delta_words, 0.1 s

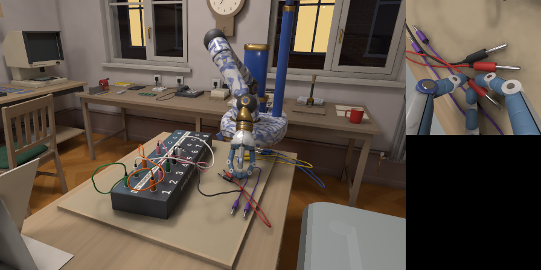R 130 451 797, -12 83 -54, 17 56 81, 15, tips 0 -21 147, 12 4 145, -13 4 145. Base. Camera 478, 0 36 93, 100 -1 0

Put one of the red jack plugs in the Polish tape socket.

R left 1 up 7 tipaway 0 close 14i494503499m507502498 B500500500
